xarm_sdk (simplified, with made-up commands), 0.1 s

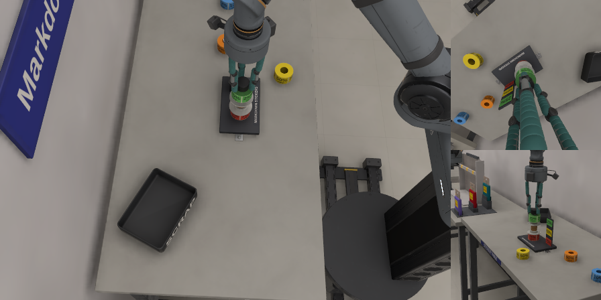R 550 -209 980, 0 0 -100, -17 99 0, 35. Camera 580 433 1902, 1 -44 -90, -100 -5 2
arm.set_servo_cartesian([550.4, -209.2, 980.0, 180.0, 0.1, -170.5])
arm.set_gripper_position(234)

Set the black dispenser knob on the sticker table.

arm.set_servo_cartesian([550.4, -209.1, 982.0, 180.0, 0.1, -143.5])
arm.set_gripper_position(183)
